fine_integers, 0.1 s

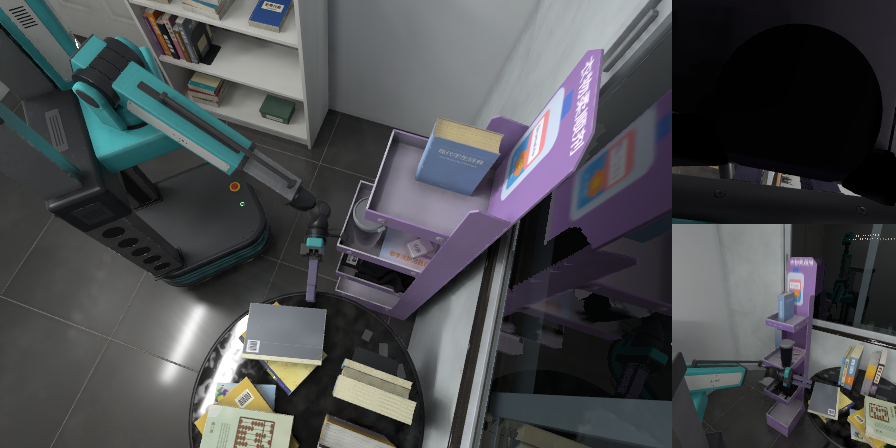R 287 -672 750, -51 -85 -10, -5 -9 99, 29. Camera 238 -911 1904, 17 33 -93, 90 -44 1
28735,-67217,74955,16296,-4504,-4037,2858

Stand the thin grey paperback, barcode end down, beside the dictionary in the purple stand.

28952,-67441,73942,16313,-4473,-4077,2858
